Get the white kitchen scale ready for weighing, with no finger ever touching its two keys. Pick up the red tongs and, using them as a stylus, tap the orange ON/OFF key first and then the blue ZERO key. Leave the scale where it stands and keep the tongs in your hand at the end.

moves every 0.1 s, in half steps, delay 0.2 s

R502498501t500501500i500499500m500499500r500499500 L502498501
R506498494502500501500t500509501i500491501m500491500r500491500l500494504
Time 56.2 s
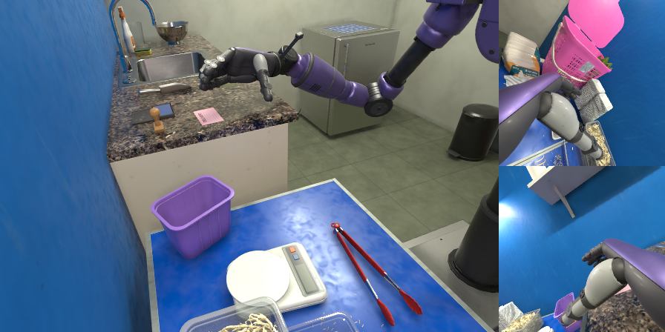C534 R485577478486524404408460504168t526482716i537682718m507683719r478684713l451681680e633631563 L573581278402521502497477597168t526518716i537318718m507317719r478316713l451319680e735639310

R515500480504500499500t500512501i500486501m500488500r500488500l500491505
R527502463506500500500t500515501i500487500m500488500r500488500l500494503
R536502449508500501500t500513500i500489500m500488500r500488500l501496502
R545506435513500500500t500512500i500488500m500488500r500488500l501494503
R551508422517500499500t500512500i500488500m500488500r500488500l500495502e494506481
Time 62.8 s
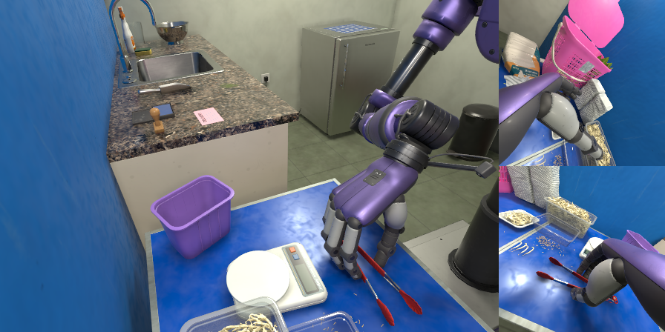C534 R556647363502598479405495469043t527544718i537616720m507612719r478608713l452612691e605626501 L573581278402521502497477597168t526518716i537318718m507317719r478316713l451319680e735639310

Rt502523492r500493498
Rt502513496i499489497m500494499r500492498l500497500
R504500501t501513496i500487496
R501488503500498500500t501515495i500487496m500495499l500497500
R497472503501496504500t501516495i500485496m500494499r501496499l500497500
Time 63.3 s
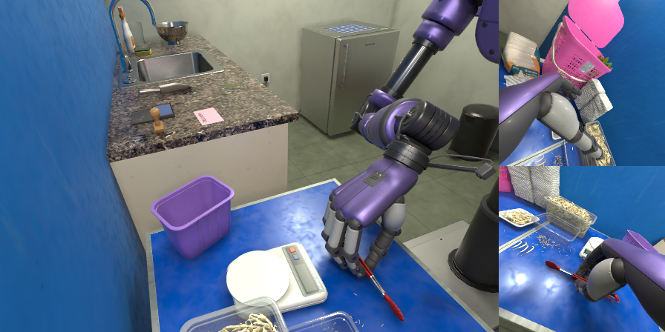C534 R556648363501598479405495469006t528572712i536604717m507604716r478604711l451612691e605626501 L573581278402521502497477597168t526518716i537318718m507317719r478316713l451319680e735639310

R489456502504490514500
R482448502506484521500t500518494i499484495m501493498r500496499l500497500e456470506
R473442506506480525500t500519493i499483494m501492497l500497500e446464516
R465440511508478526500t500520493e446462524
R461442514507478528500r501497499e447462533
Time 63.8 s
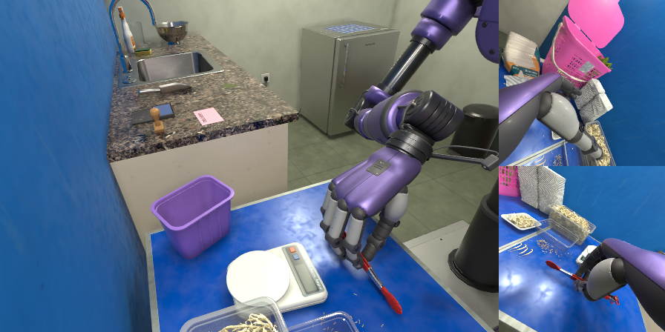C534 R553639364491598482409485461005t528570714i536602718m507601717r479600710l451606691e600623502 L573581278402521502497477597168t526518716i537318718m507317719r478316713l451319680e735639310

R461444516507478530500l501499500
R459450522508476528500i499483494m500492497
R456452525508476528500
R453454526508476528500
R454460529507478528500
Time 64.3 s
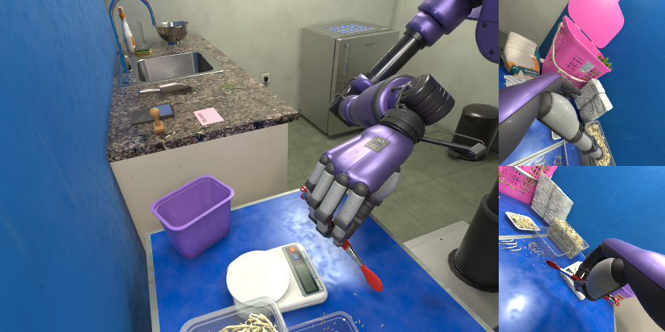C534 R540624369468594486427466441005t528570714i536602718m507600717r479599710l452604691e587613511 L573581278402520502497477597168t526518716i537318718m507317719r478316713l451319680e735639310

R454462531505478529500e465458573
R456466531505476529500t499521492i499482494m500491496l500499500
R456470531506476527500
R456474530506478527500
R460478531507478530500
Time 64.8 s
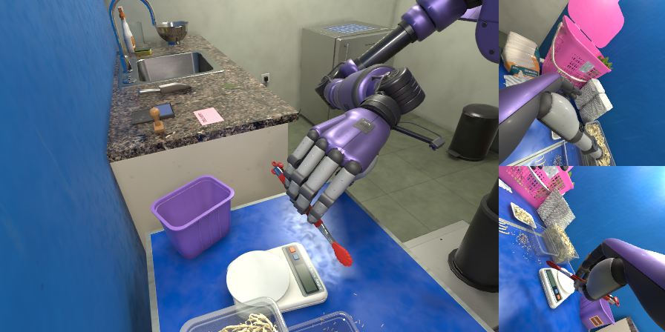C534 R526614376446583484453455424005t528569714i536601718m507600717r479599710l452603691e577603529 L573581278402520502497477597168t526518716i537318718m507317719r478316713l451319680e736639310

R462482532507476530500
R464484530508476528500
R468488527506478527500
R473492525506478527500i499482493m501490496r500498500l500499500
R479496525508476528500e497466554
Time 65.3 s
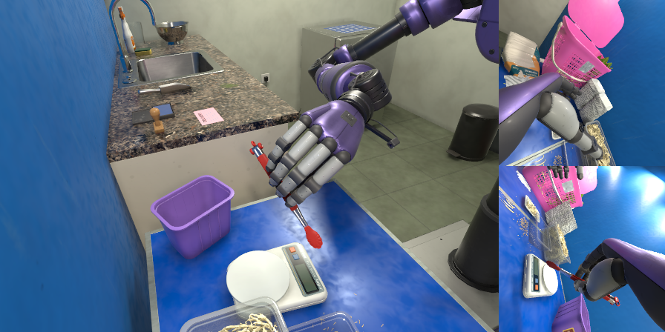C534 R514608383429567477483453414005t528569714i536601718m507600717r479599710l452603691e573593548 L573581278402521502497477597168t526518716i537318718m507317719r478316713l451319680e736639310

R485498520507476530500e497468547
R489502515507476530500t498522492r500497500
R496508511508478528500
R499506510508478528500
R507508504509480524500t498522492i500481493m501490495r500496499
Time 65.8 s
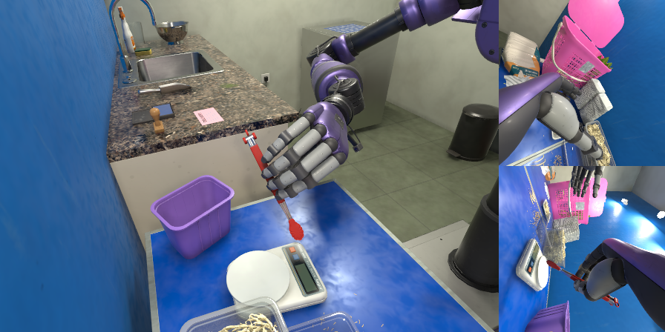C534 R509606387419547465516459410005t528569715i536601718m507599717r479597711l452602691e573585564 L573581278402521502497477597168t526518716i537318718m507317719r478316713l451319680e735639310

R508506501506484519500
R509506499504490514500
R509504499503492509500
hold
hold
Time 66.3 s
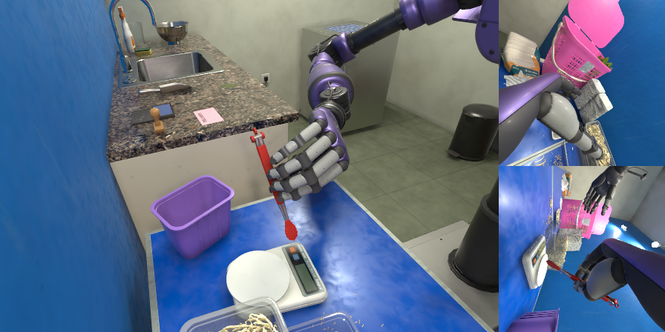C534 R510607387417533454536469412005t528568715i537600718m507598717r479596711l452602691e576584570 L573581278402521502497477597168t526518716i537318718m507317719r478316713l451319680e735639310

hold
hold
R502496501
R502494501
hold
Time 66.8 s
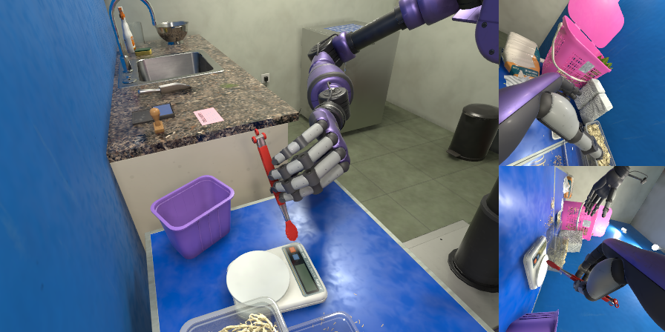C534 R510608386418533453538470412005t528568715i537600718m507598717r479596711l452602691e576583570 L573581278402521502497477597168t526518716i537318718m507317719r478316713l451319680e735639310

hold
R504498501501500503500t497523492m500490495r500496499l500499500
R508502496506500506500
R514508490511500510500
R517512487515498513500
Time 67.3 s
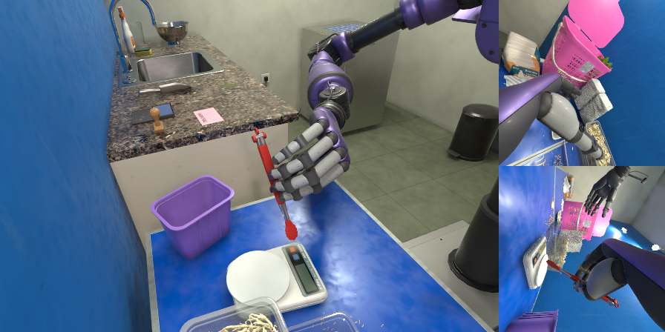C534 R510607386417532454538471412005t528567715i537599718m507598717r478595711l452601691e575583570 L573581278402521502497477597168t526518716i537318718m507317719r478316713l451319680e735639310

R515514486515498513500
R515514486515498511500
R515514486513498511500
R511520491
R507526498
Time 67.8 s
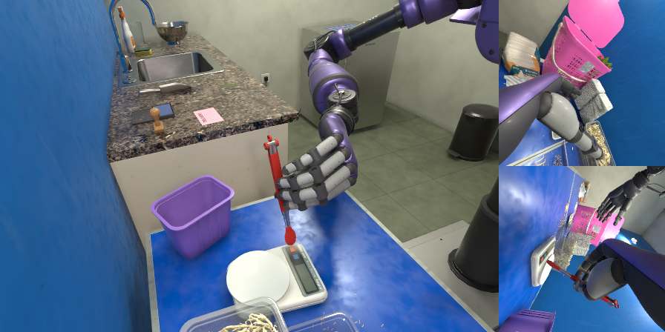C534 R513611383414528457541486410005t528567716i537599718m507597717r478595711l452601691e570578566 L573581278402521502497477597168t526518716i537318718m507317719r478316713l451319680e735639310

R501518503501500498500
R502504501
hold
hold
R501490503
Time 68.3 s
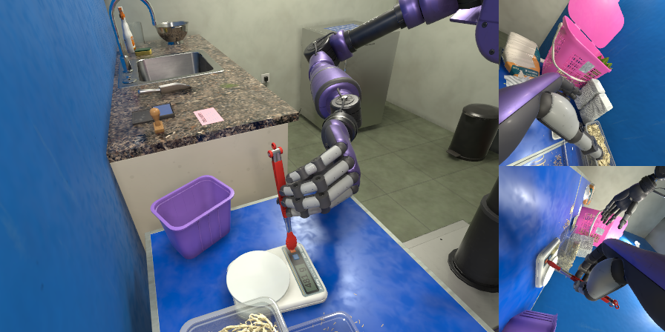C534 R514614382414527458541490409005t527567716i537599718m507597717r478595711l452601691e570580564 L573581278402521502497477597168t526518716i537318718m507317719r478316713l451319680e735639310

R502476501
R503468497
R505472491e479476480
R506484481
R507494473
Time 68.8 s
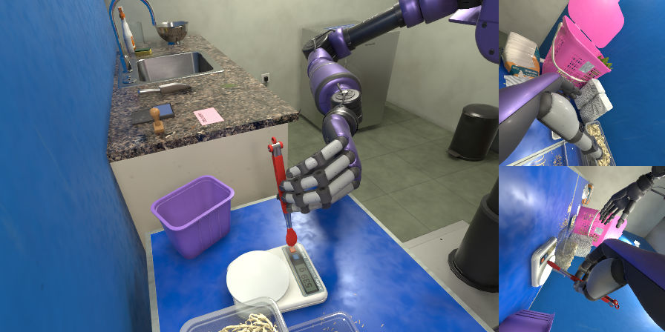C534 R514610382414527458541490409005t527567716i537599718m507597716r478594711l452601691e569577564 L573581278402521502497477597168t526518716i537318718m507317719r478316713l451319680e735639310

R508508475t497524492i499483494m501490495r501496499
R510516484
R506526496
R504528501t497524491r500498499
R502518501
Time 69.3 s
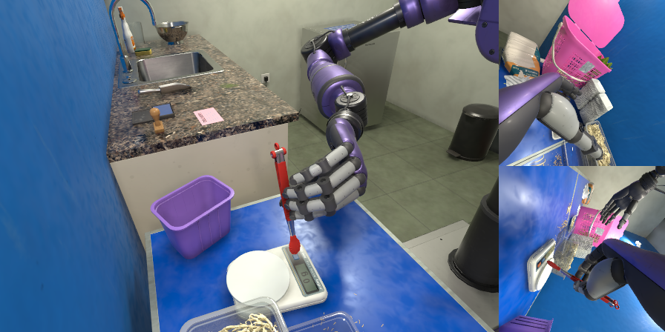C534 R516612376414528458541490409005t527566716i537599718m507597716r479594711l452601691e566577558 L573581278402521502497476597168t526518716i537318718m507317719r478316713l451319680e735639310

hold
hold
hold
R504486501
R504468501
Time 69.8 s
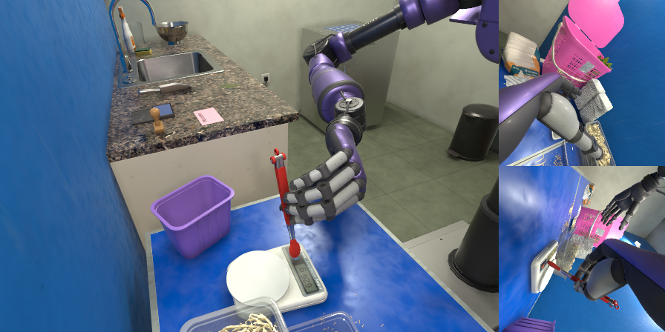C534 R516615376414527458541489409005t526566716i537599718m507597716r478594711l452601691e568580558 L573581278402521502497477597168t526518716i537318718m507317719r478316713l451319680e735639310

R503450503
R501442509
R503438516
R501438522e481448513
R504442527
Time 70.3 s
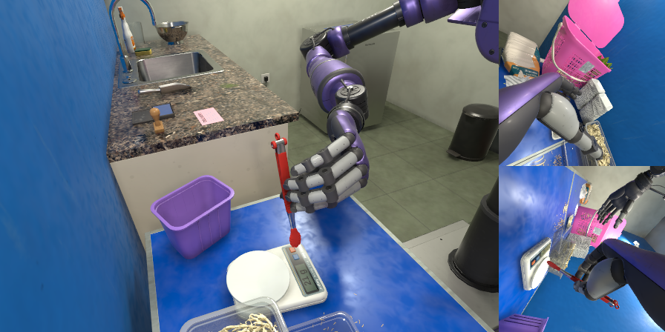C534 R516605377414527458541490409005t526566716i537599718m507597716r478594711l452601691e566574559 L573581278402521502497477597168t526518716i537318718m507317719r478316713l451319680e735639310

R503448528
R503460528
R502466524
R502476518
R502484511
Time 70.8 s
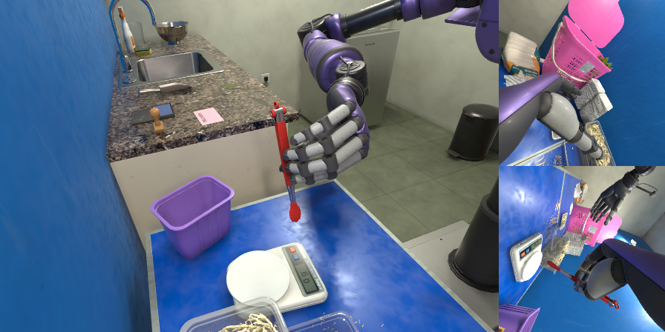C534 R516592384414528457541490410005t526566716i537599718m507597716r478594711l452601691e563562566 L573581278402521502497477597168t526518716i537318718m507317719r478316713l451319680e736639310

R502492507
hold
hold
hold
hold
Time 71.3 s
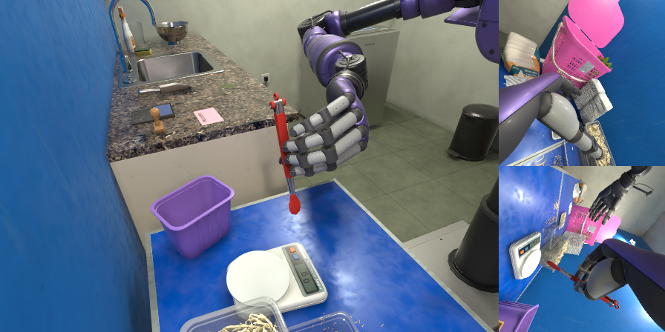C534 R516589387414528457541490410005t526566716i537599718m507597716r478594711l452601691e564560569 L573581278402521502497477597168t526518716i537318718m507317719r478316713l451319680e735639310

hold
hold
hold
hold
hold
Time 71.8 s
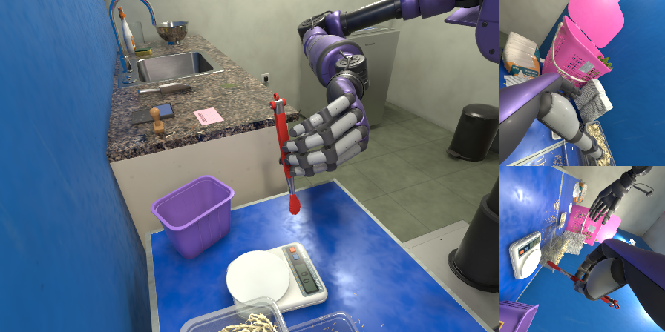C534 R516589387414528458541490409005t526566716i537599718m507597716r478594711l452601691e564560569 L573581278402521502497477597168t526518716i537318718m507317719r478316713l451319680e735639310

hold
hold
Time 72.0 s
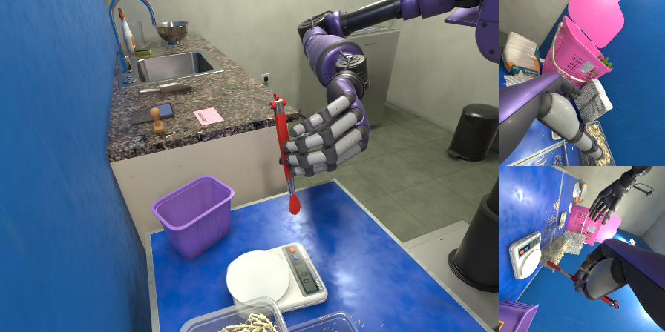C534 R516589387414528458541490409005t526566716i537599718m507597716r478594711l452601691e564560569 L573581278402521502497477597168t526518716i537318718m507317719r478316713l451319680e735639310

hold
hold
hold
hold
Rt499524491r500497499
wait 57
Rt500524491i499483493m501490494
hold
hold
hold
hold
hold
hold
hold
hold
hold
hold
hold
hold
hold
hold
hold
hold
hold
hold
hold
hold
hold
hold
hold
hold
hold
hold
hold
hold
hold
hold
hold
hold
hold
Ri499483493m500491496r501497498
hold
hold
Rr501496498
hold
hold
hold
hold
hold
hold
hold
hold
hold
hold
hold
hold
hold
hold
hold
hold
Ri499482493r500497499
done
